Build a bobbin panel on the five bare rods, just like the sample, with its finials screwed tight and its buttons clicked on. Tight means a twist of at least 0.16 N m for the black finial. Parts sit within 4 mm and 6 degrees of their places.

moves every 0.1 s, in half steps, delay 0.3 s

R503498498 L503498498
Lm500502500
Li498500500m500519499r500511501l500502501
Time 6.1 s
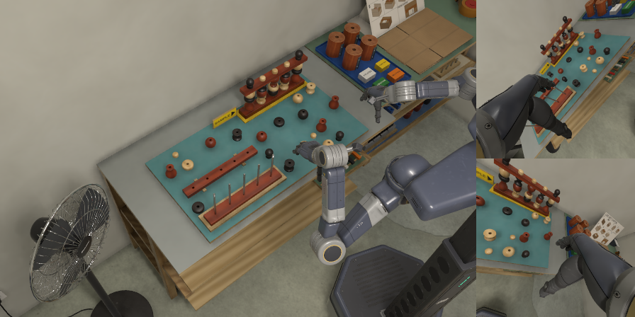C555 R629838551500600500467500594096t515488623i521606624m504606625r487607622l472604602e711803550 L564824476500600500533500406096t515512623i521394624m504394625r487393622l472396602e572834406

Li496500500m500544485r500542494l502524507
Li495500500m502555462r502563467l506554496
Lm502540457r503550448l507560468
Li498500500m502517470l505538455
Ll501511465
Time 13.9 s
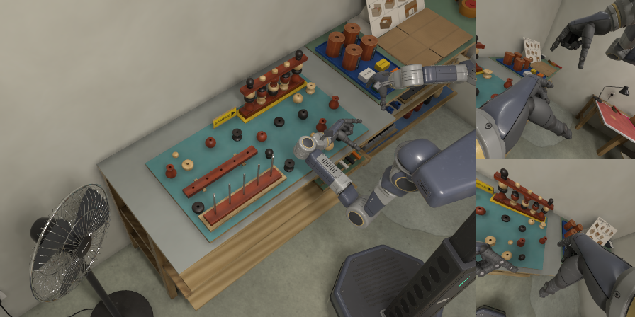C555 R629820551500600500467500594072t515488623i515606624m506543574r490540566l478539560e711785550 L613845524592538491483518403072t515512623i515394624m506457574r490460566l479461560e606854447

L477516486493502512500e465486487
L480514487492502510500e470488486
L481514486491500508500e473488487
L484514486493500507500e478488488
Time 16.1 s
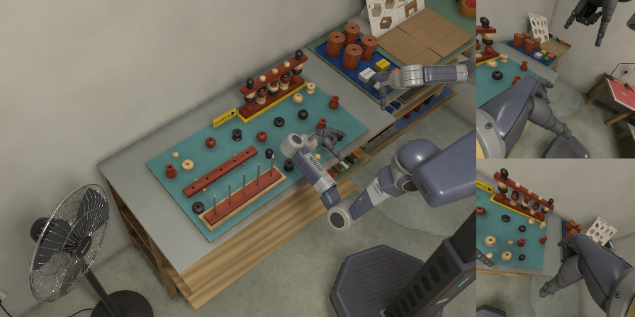C555 R629820551500600500467500594072t515488623i515606624m506543574r490540566l478539560e711784550 L600853517582553481478500402072t515512623i515394624m506457574r490460566l478461560e592848440

L503458498
L503476498
hold
hold
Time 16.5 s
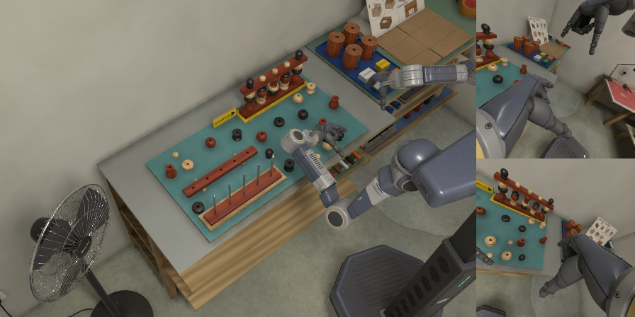C555 R629820551500600500467500594072t515488623i515606624m506543574r490540566l478539560e711784550 L600845517582554481478500402072t515512623i515394624m506457574r490460566l479461560e589847441

hold
B502505501
B507515503
B511526504
L490502499 B515535506
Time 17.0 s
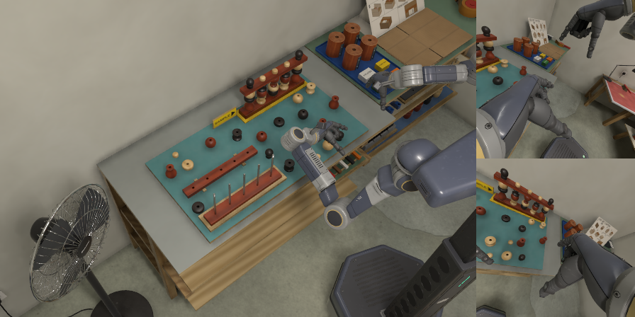C555 R628820551500600500467500594072t515488623i515606624m506543574r490540566l478539560e710784550 L599844517582554481478500402072t515512623i515394624m506457574r490460566l479461560e588846441

B519543508
B521550509
B523554509
B524556509
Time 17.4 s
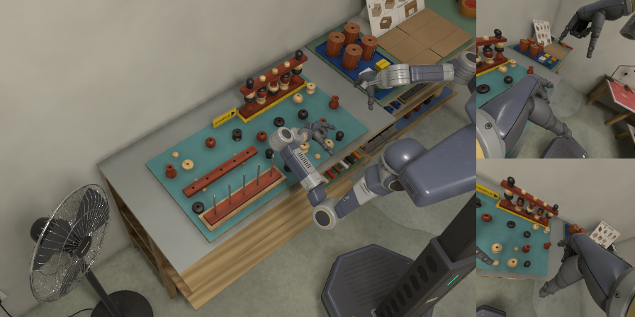C555 R607820551500600500465500594072t515488623i515606624m506543574r490540566l478539560e692785552 L579844517583554483480500402072t515512623i515394624m506457574r490460566l479461560e572846441

L503498498 B524557510
B523555510
B522551509
B520546508
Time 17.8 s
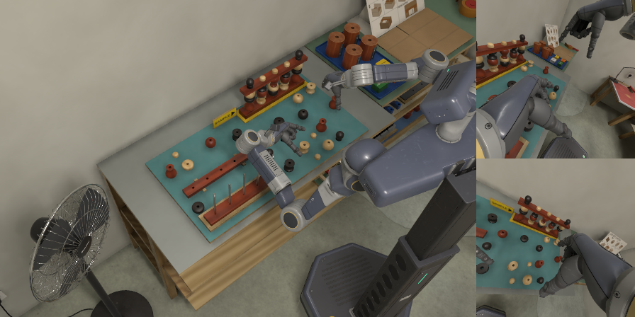C555 R580820550500600500463500593072t515488623i515606624m506543574r490540566l478539560e662784553 L553844515583553485483500402072t515512623i515394624m506457574r490460566l479461560e545846439

B516539507
B513530505
B509521504
R509498499 B504510502
